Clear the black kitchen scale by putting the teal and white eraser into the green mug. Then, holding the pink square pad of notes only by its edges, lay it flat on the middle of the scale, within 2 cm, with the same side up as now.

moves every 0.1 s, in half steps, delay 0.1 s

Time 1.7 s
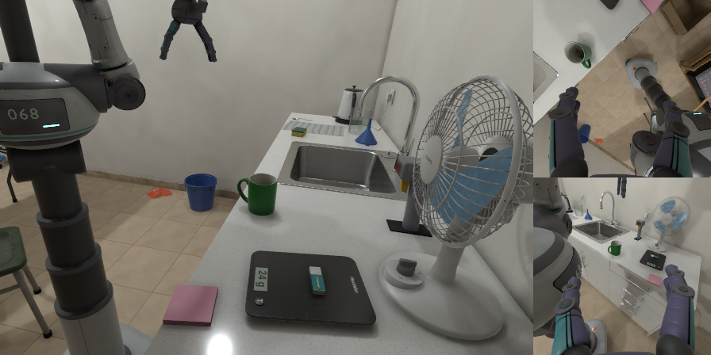C523 R381517360587529541547482414083t500450596i508549597m492549597e291521345 L462505403500600500418500443083t500550596i508451597m492451597e409471416

hold
R500504500 L500504500
R500514500e500516500 L500514500e500516500
R500528500e500530500 L500528500e500532500
R500542500e500542500 L500542500e500542500
R500552500e499548501 L500552500e499542499
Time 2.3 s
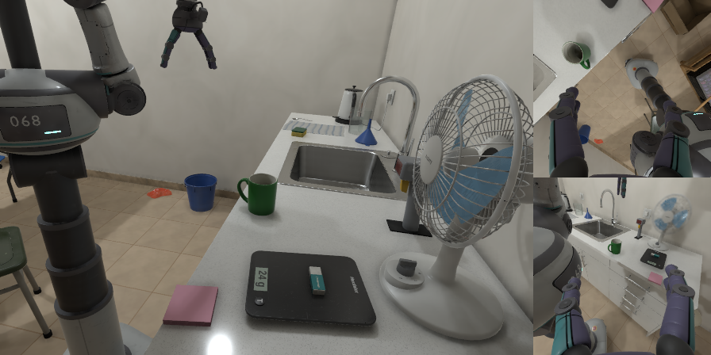C523 R381523360587529541547482414083t500450596i508549597m492549597e291527345 L462511403500600500418500443083t500550596i508451597m492451597e409476416

R500550500e499546501 L500550500e499542499
R499542501e500542500 L500542500e500542500
R500542503e500542500 L499542501e500542500
R501540501e501542499 L499540501e500542500
R500540500e501542499 L500540500e500542500
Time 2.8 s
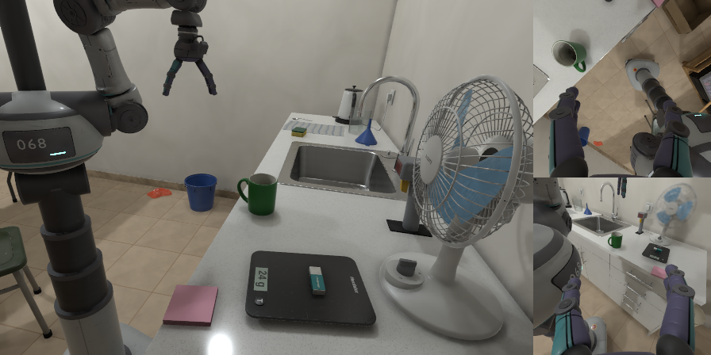C523 R381536360587529541547482414083t500450596i508549597m492549597e290539345 L462524403500600500418500443083t500550596i508451597m492451597e408488416

R500540500e500540500 L501540501e501542501
R500540500e500542500 L501542501e501542501
R500538500e500540500 L500538500e500542500
R500532500e500536500 L500530500e501540501
R500518500e500522500 L500518500e501528501
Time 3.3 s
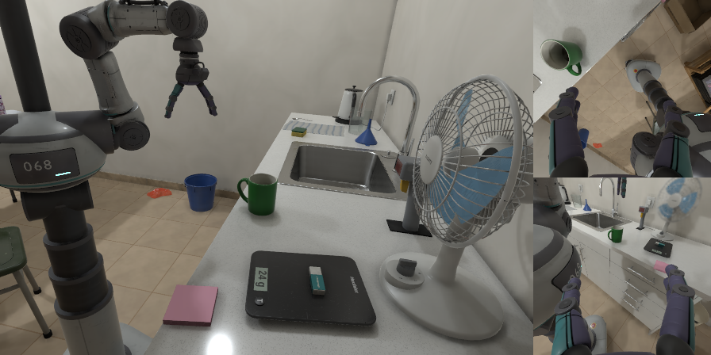C523 R381546360587529541547481414083t500450596i508549597m492549597e291550345 L462534403500600500418500443083t500550596i508451597m492451597e409499416

hold
hold
hold
hold
L515508489497498497500t500498500i500502500m500502500
L531516477493496493500t500495500i500505500m500505500
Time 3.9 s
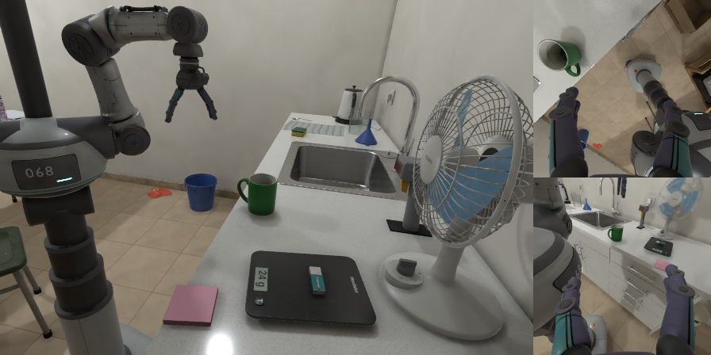C523 R381547360587529541547482414083t500450596i508549597m492549597e291551345 L462535403500600500418500443083t500550596i508451597m492451597e409501416

L545522466489496488500t500492500i500508500m500508500
L555528459485494484500t500491500i500505500m500505500
L565532453482492481500t500489502i500508502m500508502
L571536447480492478500t500502500i500501500m500501500
L576538443480492478500t500502499i500503499m500503499
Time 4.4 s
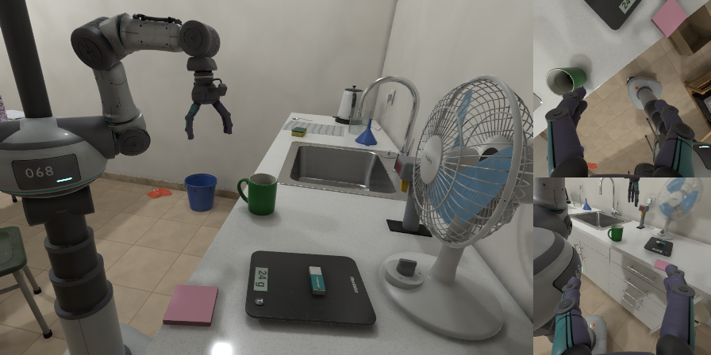C523 R381547360587529541547482414083t500450596i508549597m492549597e291551345 L477542392514598488421503439067t500538597i508460598m492460598e418503411

L577540445480490478500t500501499
L577540445478490477500t500497500i500501500m500501500
L576538443478490477500t500480500i500514501m500514501
L576540443480490478500t500499500i500501500m500501500
L574542445481492477500t500495500i500505500m500505500
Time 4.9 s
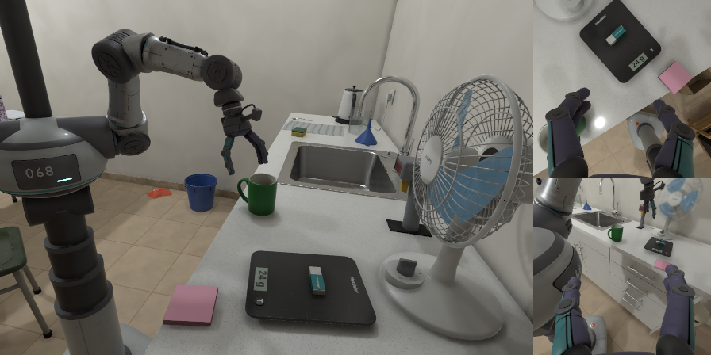C523 R381547360587529541547482414083t500450596i508549597m492549597e291551345 L498553376536589471428506431053t500532597i508467598m492467598e432510405

L573544446480492475500t500508499i500494499m500494499
L573548446478490477500
L570554449480490478500
L567560451480492478500
L562566455480492478500
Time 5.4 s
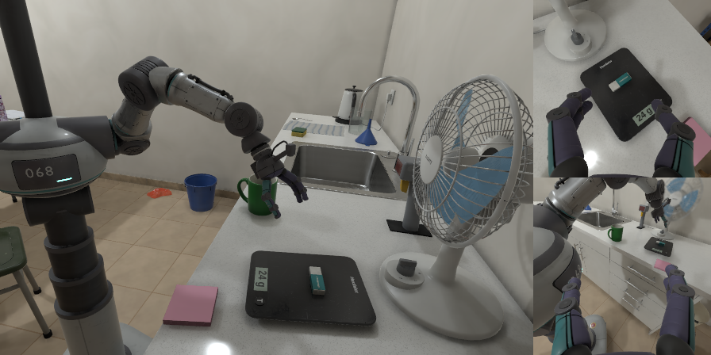C523 R381547360587529541547482414083t500450596i508549597m492549597e291551345 L518566361556573460436507424063t500538596i508463597m492463597e446524399

L554572461482492481500
L542570469488494487500
L530566480
L519554488
L510540493
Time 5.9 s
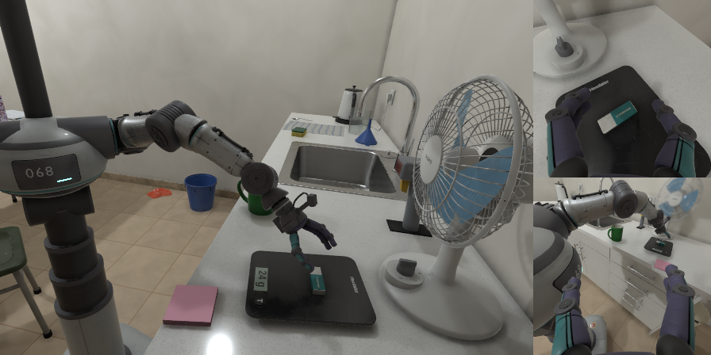C523 R381547360587529541547482414083t500450596i508549597m492549597e291551345 L530585352566561455440505420064t500538596i508463597m492463597e455544397

L504522496
L501508499
L500502500
hold
hold
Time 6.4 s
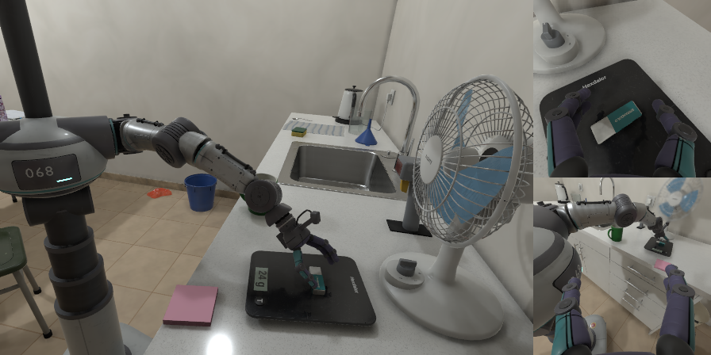C523 R381547360587529541547482414083t500450596i508549597m492549597e291551345 L531589351566561455440505420064t500538596i508463597m492463597e456548397

hold
L500504500499500499500
L501508501
L501510501
L501512501
L500512500
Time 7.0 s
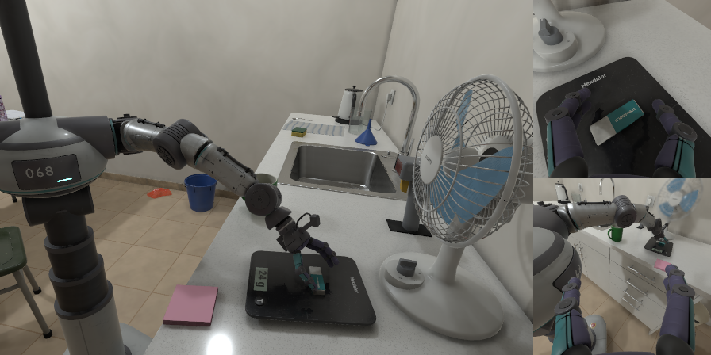C523 R381547360587529541547482414083t500450596i508549597m492549597e291551345 L531591351566560455440505420064t500538596i508463597m492463597e457549397

L499510501
L499510501
L500510500
L500512500
L500512500
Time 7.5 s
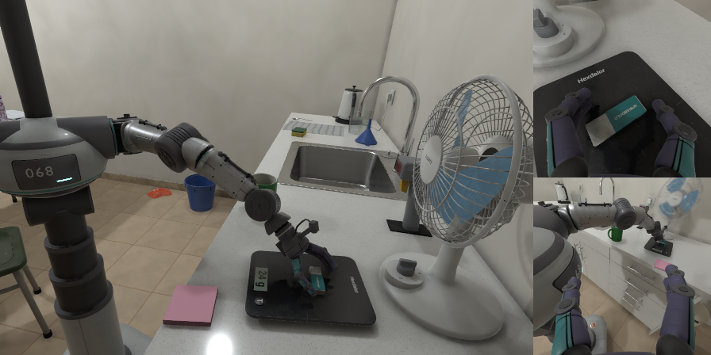C523 R381547360587529541547482414083t500450596i508549597m492549597e291551345 L531594351566560455440505420064t500538596i508463597m492463597e457551397

L500510500
L500510500
L500510500
L500498500
L501498501
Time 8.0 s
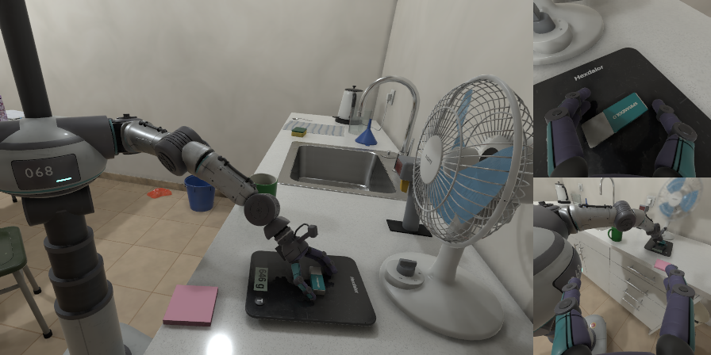C523 R381547360587529541547482414083t500450596i508549597m492549597e291551345 L531596351566560455440506420064t500538596i508463597m492462596e457552397

hold
hold
hold
hold
L479498504505500509500
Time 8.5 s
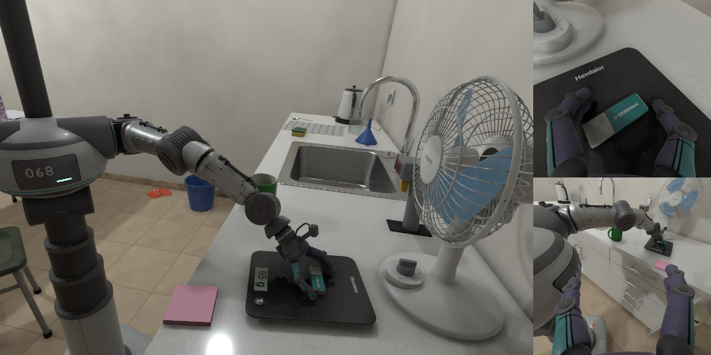C523 R381547360587529541547482414083t500450596i508549597m492549597e291551345 L531596351566560455440505420064t500538596i508463597m492462597e457552397

L460498504512500516500
L462498503515498519500
L474498502516498520500
L482498498515498522500
L483498497512498519500
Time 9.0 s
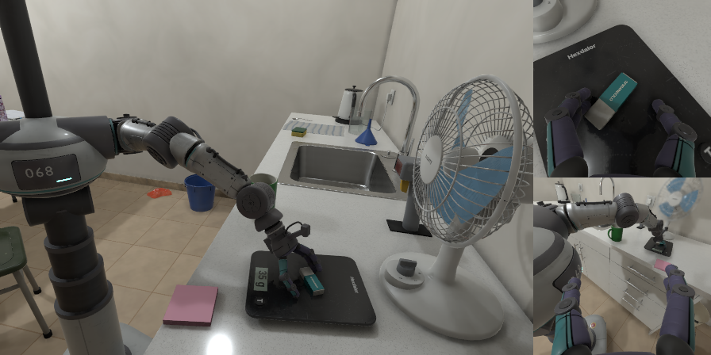C523 R381547360587529541547482414083t500450596i508549597m492549597e291551345 L523595352555576464440505420064t500538596i508463597m492462597e453548393

L489500497508500512500
L496500498
L499500501
hold
hold
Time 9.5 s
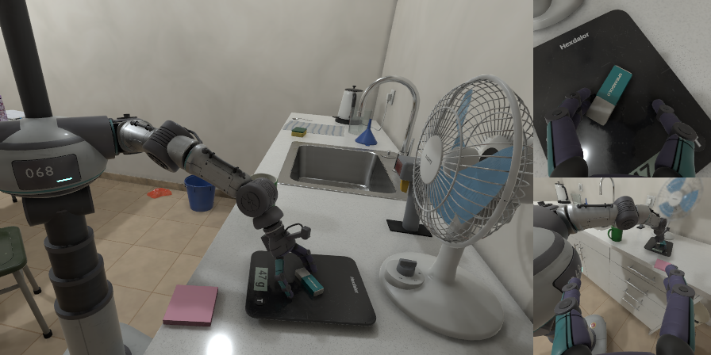C523 R381547360587529541547482414083t500450596i508549597m492549597e291551345 L521596352551580467440505420064t500538596i508463597m492462597e453549393

hold
L504500504t500495500i500504500m500504500
L508500509t500494500i500505500m500505500
L509500513i500505500m500505500
L509500513t500498500i500505500m500505500
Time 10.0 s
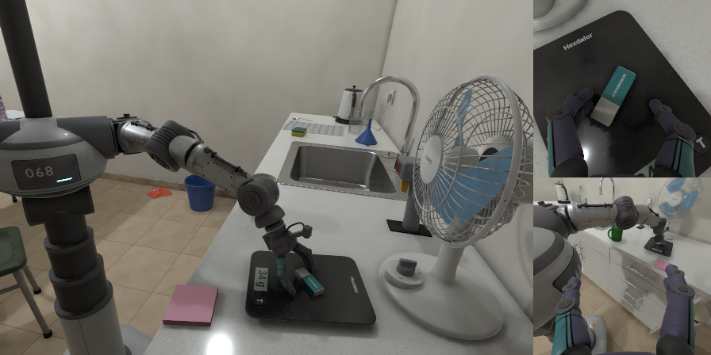C523 R381547360587529541547482414083t500450596i508549597m492549597e291551345 L523596353551580467440505420055t500533596i508467597m492467597e454549394

L508500512i500505500m500506500
L508500512t500499500i500505500m500505500
Lt500498500i500505500m500505500
Lt500497500i500505500m500505501
Lt500496500i500505500m500505501
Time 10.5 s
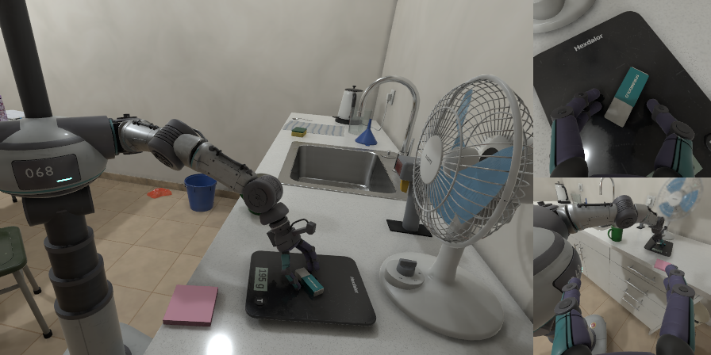C523 R381547360587529541547482414083t500450596i508549597m492549597e291551345 L524595355551580467440505420046t500531596i508473597m492474596e455549395

L501500499t500496500i500505500m500505500
L501500499t500496500i500505500m500505500
Lt500496500i500505500m500505500
Lt500495500i500505500m500505500
Lt500495500i500505500m500505500
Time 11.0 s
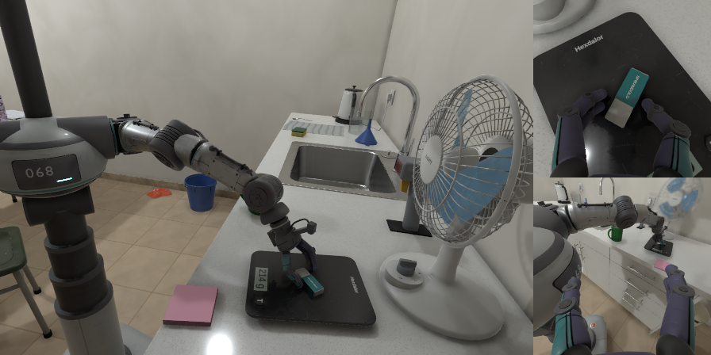C523 R381547360587529541547482414083t500450596i508549597m492549597e291551345 L524595355551580467440505420035t500525596i508480597m492478597e455549395

Lt500495500i500505500m500505500
Lt500495500i500505500m500505500
Lt500495500i500505500m500506500
Lt500495500i500505500
Lt500494500i500505500m500506500
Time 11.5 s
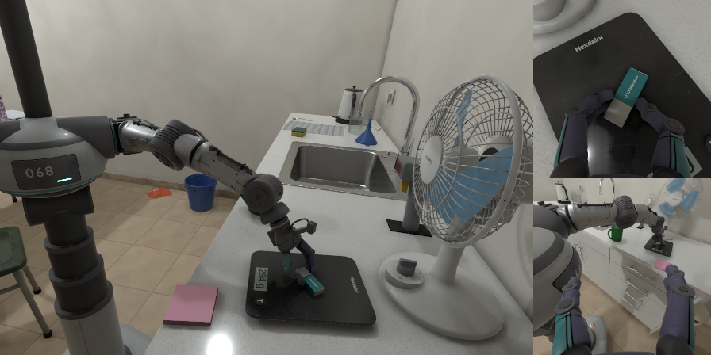C523 R381547360587529541547482414083t500450596i508549597m492549597e291551345 L524595355551580467440505420023t500518596i508487597m492481597e455549395

Lt500494500i500505500m500506500
Lt500499500i500505500
Li500506499m500502499
Lt500500499i500506499
Li500506499
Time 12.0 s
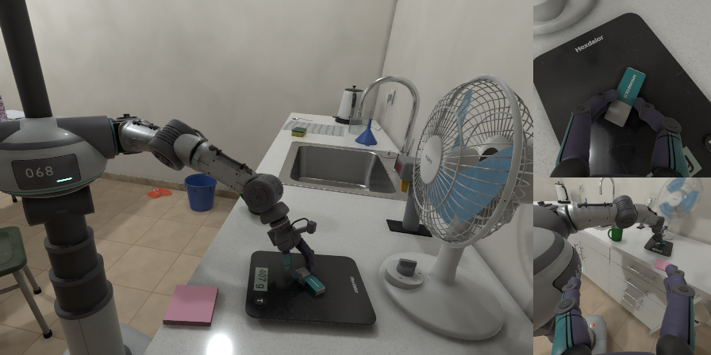C523 R381547360587529541547482414083t500450596i508549597m492549597e291551345 L524595355551580467440505420020t500518597i508491597m492482597e455549395

hold
Li500506500
L500502500t500495499i500503499m500503500
Lt500488496i500508496m500508498
Lt500481492i500513493m500513496
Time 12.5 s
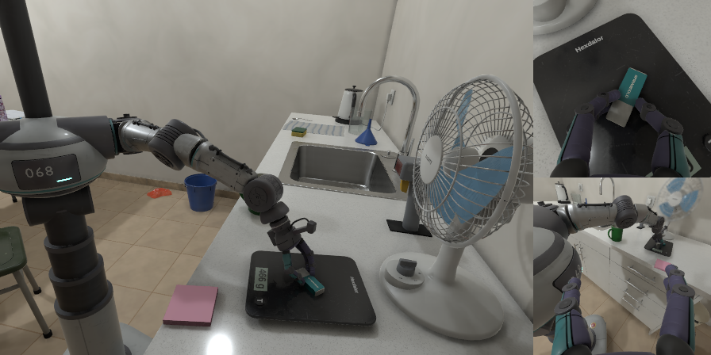C523 R381547360587529541547482414083t500450596i508549597m492549597e291551345 L524595355551579467440505420018t500518596i508492597m492484597e455549395

Lt500480491i500515492m500513495
Lt500481492i500516492m500513495
Lt500482493
hold
L500498500
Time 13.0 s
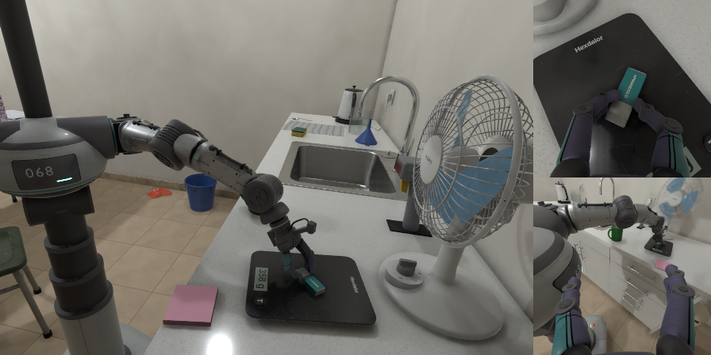C523 R381547360587529541547482414083t500450596i508549597m492549597e291551345 L524595355551579467440505420017t500516596i508492597m492485597e455549395

L500484500
L500466500503500500500t500485494i500515492m500511496
L498448504509508497500t500489496i500514493m500508497
L497436508516518496500
L495430515526528495500t500488496i500515493m500509498
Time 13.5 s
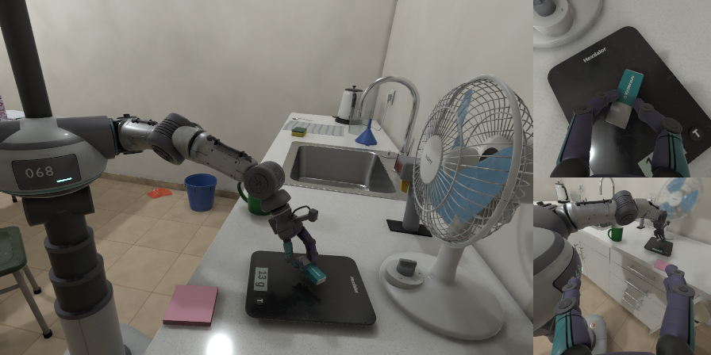C523 R381547360587529541547482414083t500450596i508549597m492549597e291551345 L524585356550581469435511425016t500516596i508492597m492485596e454544396

L492432527533534494500t500485495i500516492m500510497
L486440541534536493500t500484493i500517491m500512496
L483448552536538494500t500483493
L478458562536540494500i500518490
L476470569537540493500
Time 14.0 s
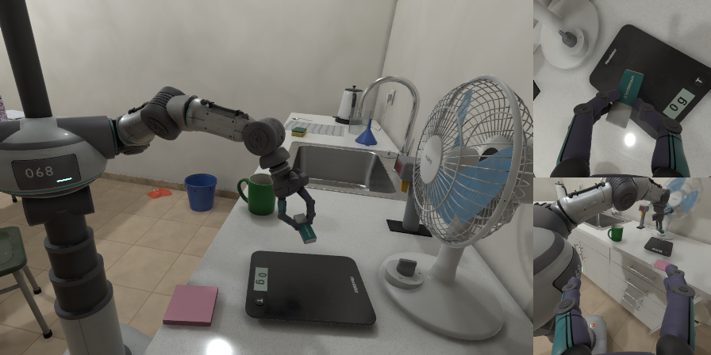C523 R381547360587529541547482414083t500450596i508549597m492549597e291551345 L520570368546586480416535458016t500516596i508492597m492485596e450529399

L475480570537540493500t500488496i500514493m500508498
L476488571537540493500
L475490573537540493500
L475490573536538494500e470460517
L475490573536538494500
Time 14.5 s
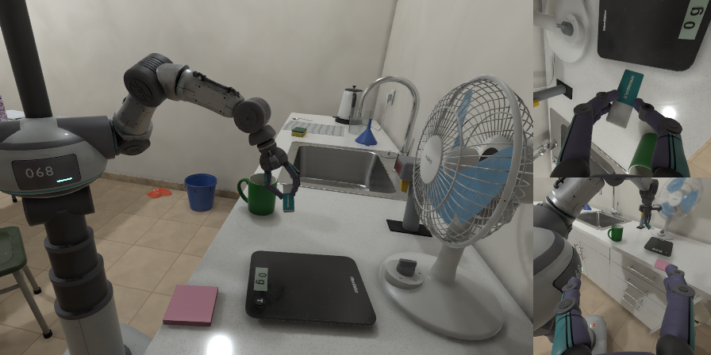C523 R381547360587529541547482414083t500450596i508549597m492549597e291551345 L514566388547588492412547506016t500516596i508492597m492485597e441515404

L476490574537538493500
L476492574537540493500
L475490573537540493500
L475490573537538493500
L476492571536536494500
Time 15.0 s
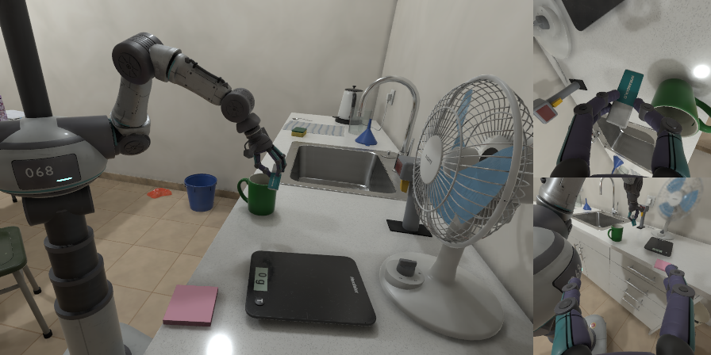C523 R381547360587529541547482414083t500450596i508549597m492549597e291551345 L507564408552585504426543552016t500516596i508492597m492485597e434506413

L476496569531532495500
L479498563526526495500
L484504550514516498500
L489510535506506500500
L494508520
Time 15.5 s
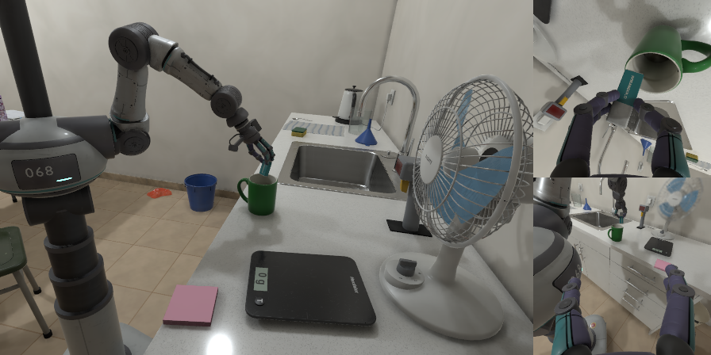C523 R381547360587529541547482414083t500450596i508549597m492549597e291551345 L502564423556582509440533573016t500516596i508492597m492485597e430502421

L497502508
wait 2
L500500500t500488496i500515492
hold
L500502500
L500510500
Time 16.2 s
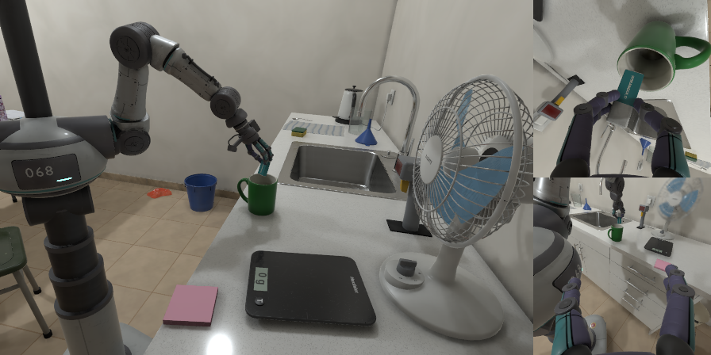C523 R381547360587529541547482414083t500450596i508549597m492549597e291551345 L502565424556582509440533573016t500517596i508492597m492485596e430502421

L500520500
L500528500
L500534500499502499500
L500534500
L501532501
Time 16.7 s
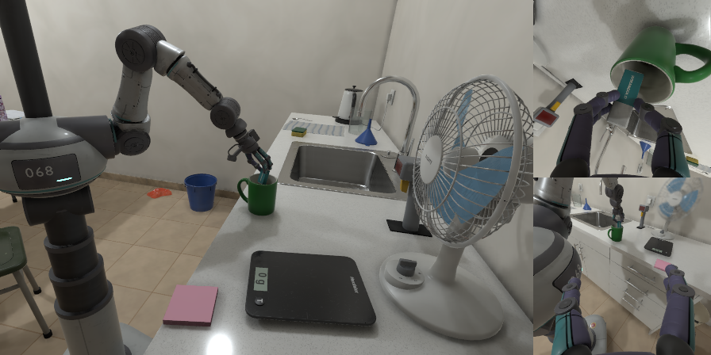C523 R381547360587529541547482414083t500450596i508549597m492549597e291551345 L502572424557582508441534573016t500517596i508492597m492485596e434503421

L501526501
L500520500
hold
L499502501
hold
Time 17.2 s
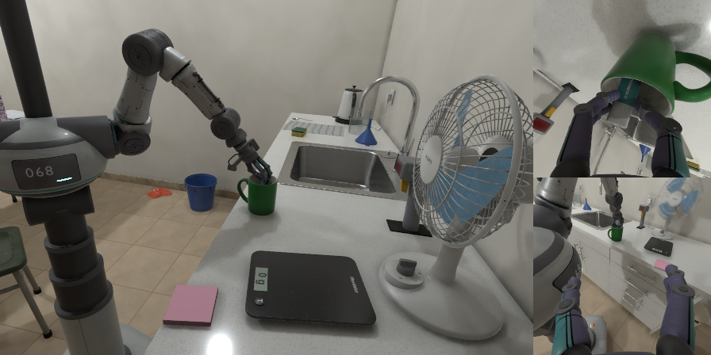C523 R381547360587529541547482414083t500450596i508549597m492549597e291551345 L502577424557582508441534573016t500517596i508492597m492485596e436505420

L500500500
Lt500491497i500512494m500505498
Lt500497499i500504498m500502499
L500498500t500501500i500499500m500499500
hold
Lt500501500i500499500m500499500
Lt500501500i500498500m500499500
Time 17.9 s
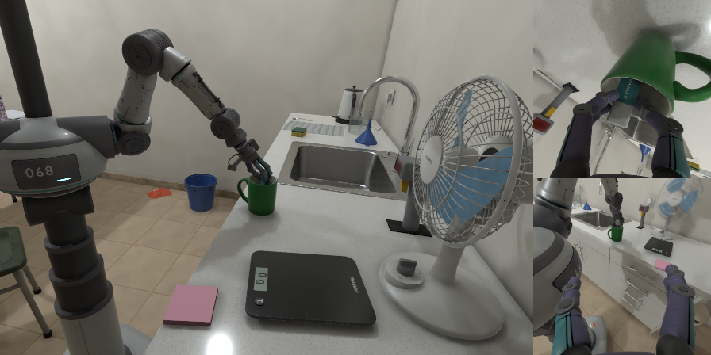C523 R381547360587529541547482414083t500450596i508549597m492549597e291551345 L502577424557582508441534573019t500518596i508491597m492484596e436505420

Lt500503500i500497500m500497500
Lt500505500i500492500m500494500
Lt500504500i500489500m500496500
Lt500501500
hold
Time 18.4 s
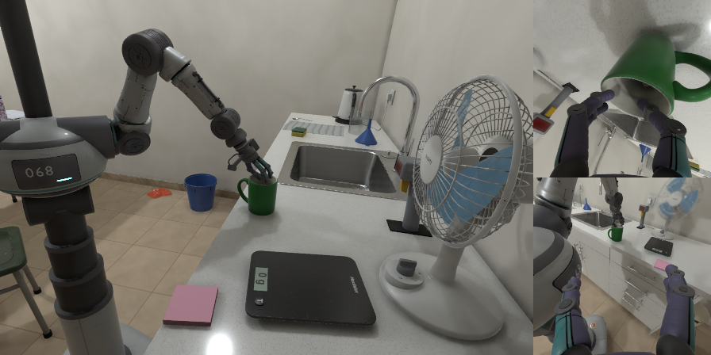C523 R381547360587529541547482414083t500450596i508549597m492549597e291551345 L502577424557582508441534573030t500523596i508483597m492480597e436505420

hold
L499484499t500503500i500495499m500496500
L494462497500498500500t500507500i500493499m500493500
L487448480493496504500t500510500i500490500m500490500
L479446457484494512500t500511500i500489500m500488500
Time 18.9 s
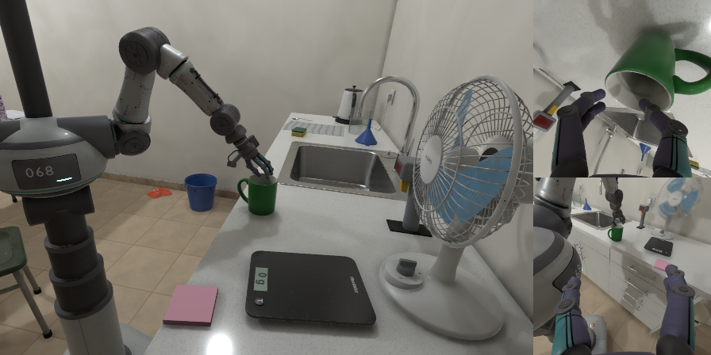C523 R381547360587529541547482414083t500450596i508549597m492549597e291551345 L501572423556582508440534572039t500526596i508475597m492475597e431503420

L474460434475490520500t500512500i500488500m500488500
L472480414469486523500t500512500i500488500m500488500
L471498404467486526500t500512500i500488500m500488500
L471508401465486527500t500512500i500488500m500488500
L471514401465486527500
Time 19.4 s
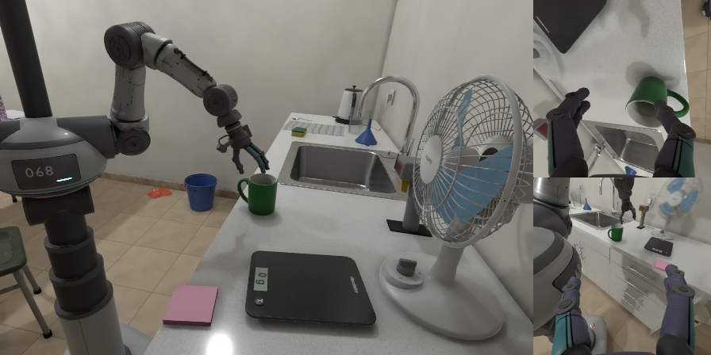C523 R381547360587529541547482414083t500450596i508549597m492549597e291551345 L493565402539592491426537556075t500544596i508457597m492457597e429502419

L471516401465486527500
L471516401465484527500
L472516403465484527500
L472516403464486526500
L472516403464486526500
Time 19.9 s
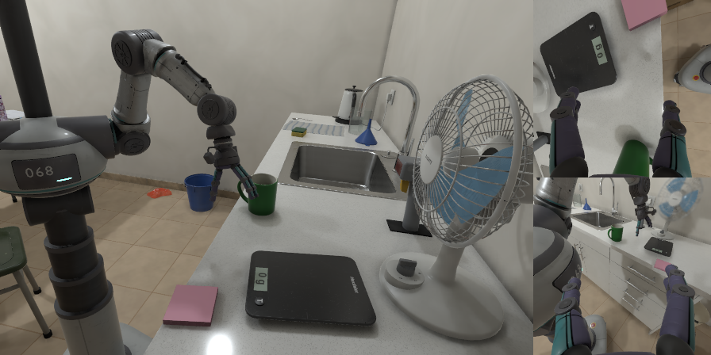C523 R381547360587529541547482414083t500450596i508549597m492549597e291551345 L485570374518592465410530533083t500550596i508451597m492451597e435506414

L472518403465486527500e525526477
L472522403467486526500
L473534410467486526500
L477548417467486526500
L482558437474488519500
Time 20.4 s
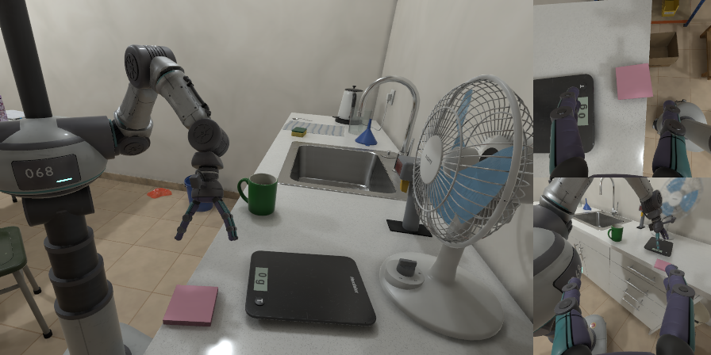C523 R381547360587529541547482414083t500450596i508549597m492549597e291551345 L477577348503579438402513513083t500550596i508451597m492451597e445515409

L489564461485494511500
L494558481493498504500
L499548493
L500530500
L499514501
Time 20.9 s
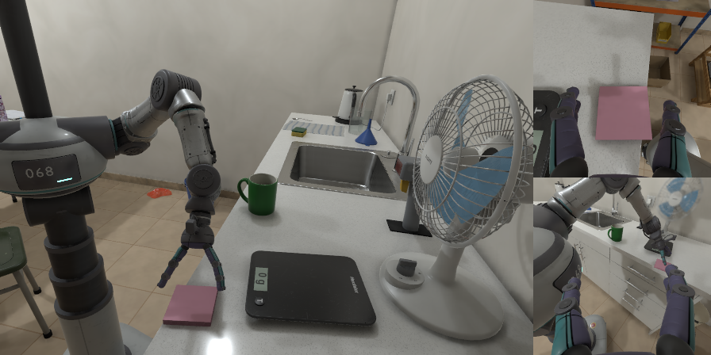C523 R381547360587529541547482414083t500450596i508549597m492549597e291551345 L475592340500572431400507507083t500550596i508451597m492451597e454526408

hold
L500500500
hold
hold
L499508501
L497518503
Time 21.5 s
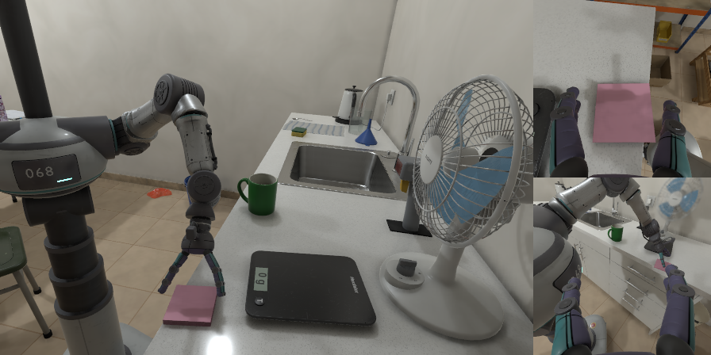C523 R381547360587529541547482414083t500450596i508549597m492549597e291551345 L475593340500572431400507507083t500550596i508451597m492451597e455527408

L497524503
L499526501
L501522501
L500516500
L500510500
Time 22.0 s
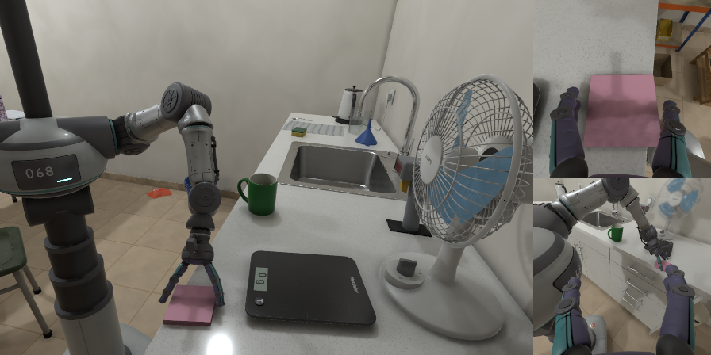C523 R381547360587529541547482414083t500450596i508549597m492549597e291551345 L474599341500572431401507507083t500550596i508451597m492451597e458531408

L500504500499500501500
hold
hold
Lt500501499i500496498m500501499
Lt500504497m500505501
Lt500498500m500514503
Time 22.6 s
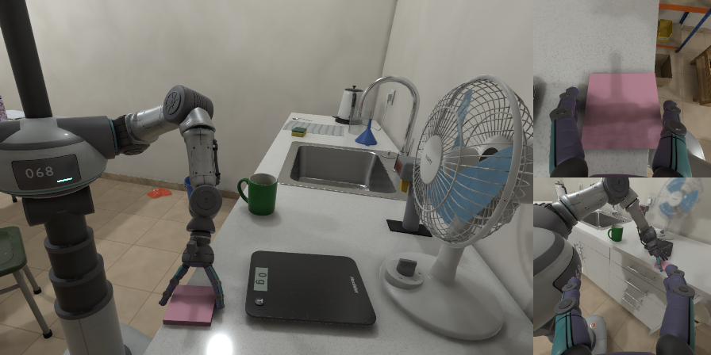C523 R381547360587529541547482414083t500450596i508549597m492549597e291551345 L474600341500572430400506507083t500551596i508449596m492453597e459532409

Lt500482505m500514503
Lt500482506m500514503
Lt500482504m500515501
Lt500481503m500515501
Lt500481503
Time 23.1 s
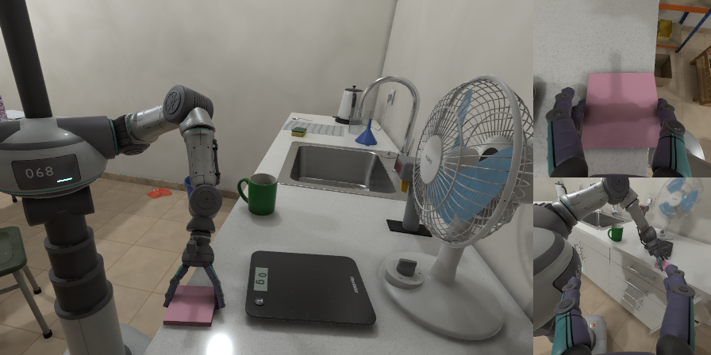C523 R381547360587529541547482414083t500450596i508549597m492549597e291551345 L474600341499572430400506507077t500541599i508447595m492459599e459532409

Lm500516502
Lt500481502
Lt500481502
hold
L500498500
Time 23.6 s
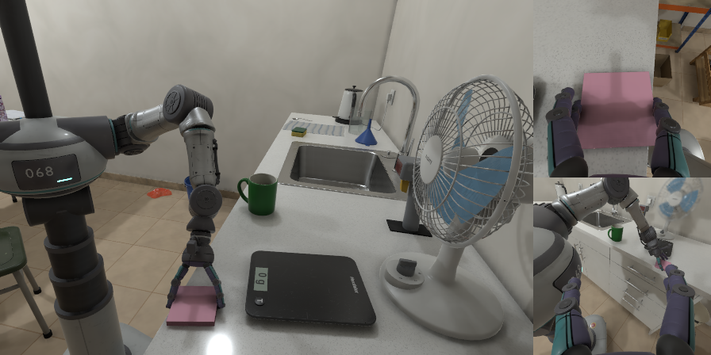C523 R381547360587529541547482414083t500450596i508549597m492549597e291551345 L474600341499572430400506507074t500537601i508447595m492454597e459532409

L500490500
L500478500
L504462502500494500500
L511450503500484500500
L529446508500472500500
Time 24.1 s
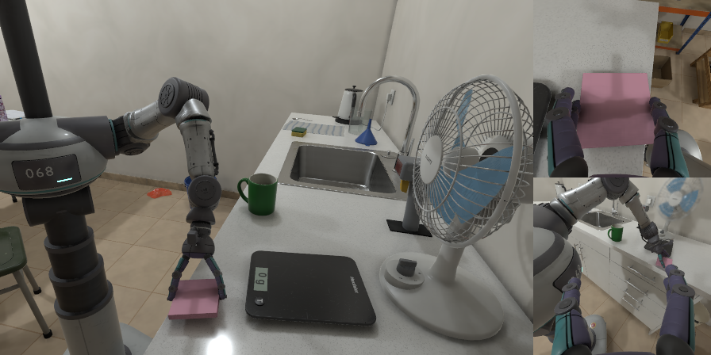C523 R381547360587529541547482414083t500450596i508549597m492549597e291551345 L476592341503572430400506502074t500536601i508447595m492454597e455526409

L553448513500462500500
L576460520500454500500
L593476523501448499500
L602488525501446499500
L602496525500446500500
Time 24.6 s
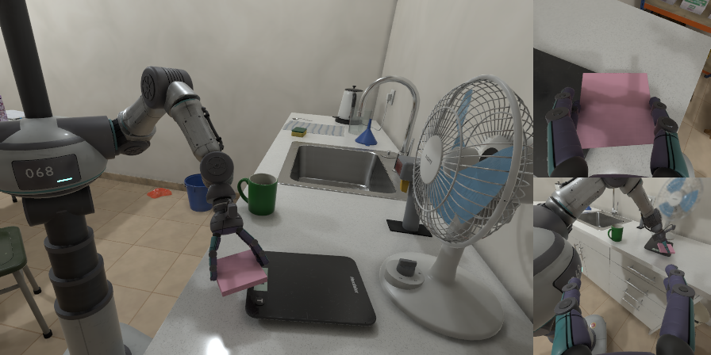C523 R381547360587529541547482414083t500450596i508549597m492549597e291551345 L497584346533572439409507459074t500536601i508447595m492454597e448523403

L600500525500448500500
L595504523500452500500
L581512520500458500500
L565520516500466500500
L539526510499480499500
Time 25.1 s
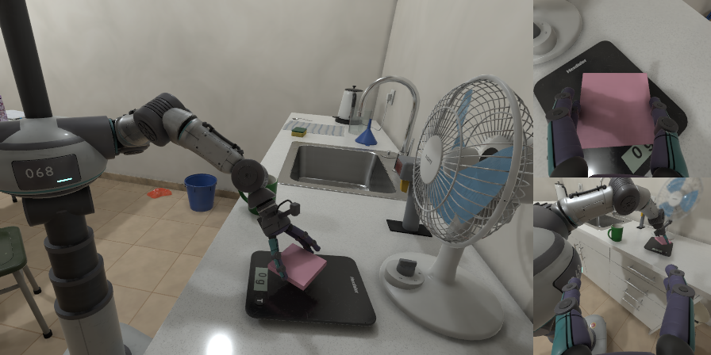C523 R381547360587529541547482414083t500450596i508549597m492549597e291551345 L521586352554572457433507426074t500536601i508447595m492454597e450539394

L521528505499492499500
L508520503
L503508503
L500502500
L500500500
